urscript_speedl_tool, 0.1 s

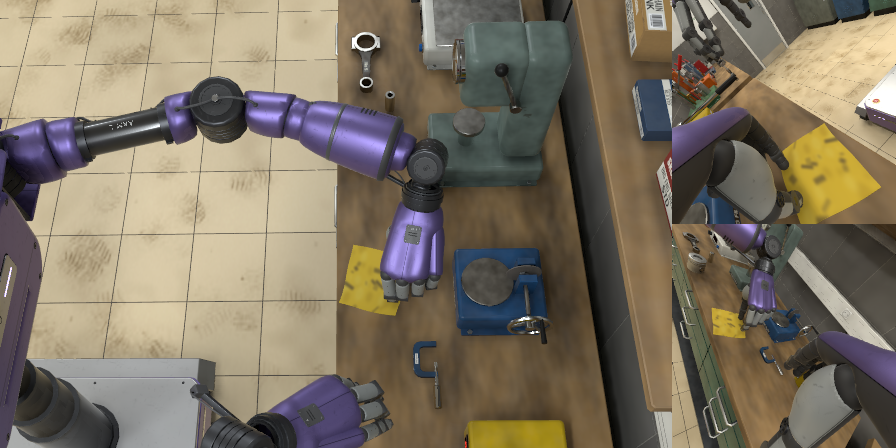R -84 1486 353, 1 100 0, 82 0 57, 168, tips 26 -19 216, 37 182 218, 7 183 219, -22 184 213, -49 181 180. L 82 1701 748, 0 100 -1, 23 1 97, 26, tips 26 -46 218, 26 -119 220, 11 -76 130, -17 -70 116, -37 -68 104. Camera 1728, -3 88 47, 100 4 0

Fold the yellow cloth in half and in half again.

speedl(in_tool([0.000, 0.000, 0.000, 0.00, 0.00, 0.00]), a=5) # right
rq_move(0) # right
set_thumb([0.000, 0.000, 0.000]) # right
set_index([0.000, 0.000, 0.000]) # right
set_middle([0.000, 0.000, 0.000]) # right
set_ring([0.000, 0.000, 0.000]) # right
set_little([0.000, 0.000, 0.000]) # right
speedl(in_tool([0.002, 0.005, 0.002, 0.00, 0.00, 0.00]), a=5) # left
rq_move(216) # left
set_thumb([0.000, 0.000, 0.000]) # left
set_index([0.003, 0.010, 0.001]) # left
set_middle([0.000, 0.000, 0.000]) # left
set_ring([0.000, 0.000, 0.000]) # left
set_little([0.000, 0.000, 0.000]) # left
